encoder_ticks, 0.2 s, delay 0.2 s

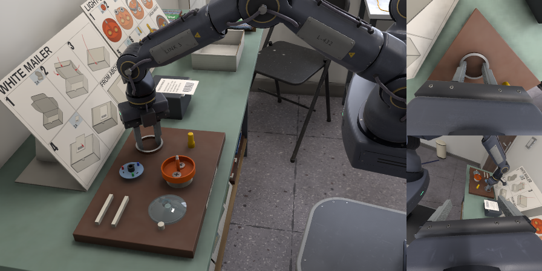R joints 6 18 3 98 45 74 43, 446 -88 317, 0 90 -43, 89 20 40, 110. L joints 5 57 -16 58 -7 61 126, 615 335 36, 0 0 -100, -69 -73 0, 37. Torso joints 496. Base. Camera 149 1024 670, 33 -72 -61, -92 -38 -5
2121,2250,2086,3159,2565,2890,2539,110,2102,2699,1861,2708,1973,2744,3485,37,496,0,0,2048

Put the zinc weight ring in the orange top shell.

2121,2250,2086,3159,2565,2890,2539,110,2093,2663,1859,2716,1970,2775,3471,40,496,0,0,2048
